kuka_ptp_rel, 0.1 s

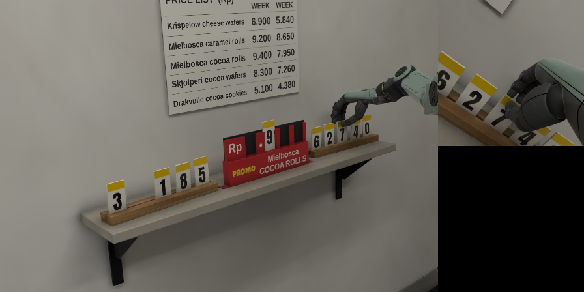R joints 41 14 80 48 -52 -57, 650 -293 80, 42 1 -91, 91 1 42, 14, tips 24 67 140, 28 100 150, 5 100 150, -16 101 145. Torso joints 775. Base. Camera -389 1028 428, 77 -59 -23, -61 -79 -6

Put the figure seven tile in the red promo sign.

PTP_REL {A1 0.01, A2 -0.03, A3 0.05, A4 0.00, A5 -0.02, A6 0.01}
GRIP(12.9)
SET_index({index_x 0.0, index_y -3.5, index_z 0.0})
SET_middle({middle_x -0.4, middle_y -4.6, middle_z 0.0})
